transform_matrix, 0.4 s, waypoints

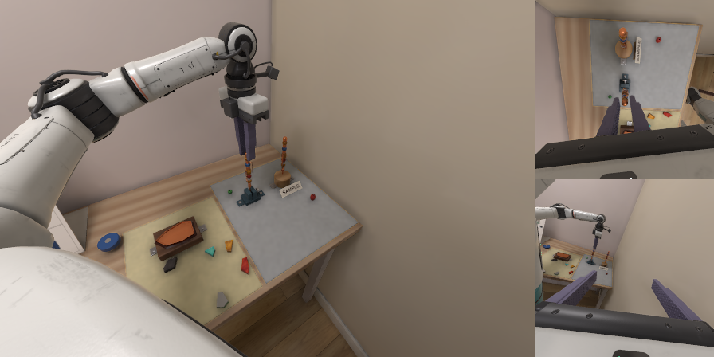R 279 -335 488, 67 66 -34, 74 -62 26, 128. L 522 302 194, 0 0 -100, -33 -94 0, 23. Base. Head 28 43. Camera 144 39 516, 65 34 -68, 46 -89 0
right matrix: 0.038 0.741 0.670 0.279 0.431 -0.617 0.658 -0.335 0.902 0.263 -0.343 0.488; gripper: 0.128
left matrix: 0.943 -0.333 0.002 0.522 -0.333 -0.943 0.000 0.302 0.002 0.000 -1.000 0.194; gripper: 0.023
base: 0.000 0.000 0.000
head: 0.482 0.744

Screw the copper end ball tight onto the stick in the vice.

right matrix: 0.038 0.741 0.670 0.278 0.431 -0.617 0.658 -0.335 0.902 0.263 -0.343 0.489
left matrix: 0.941 -0.338 0.000 0.519 -0.338 -0.941 -0.001 0.302 0.001 0.001 -1.000 0.210; gripper: 0.045
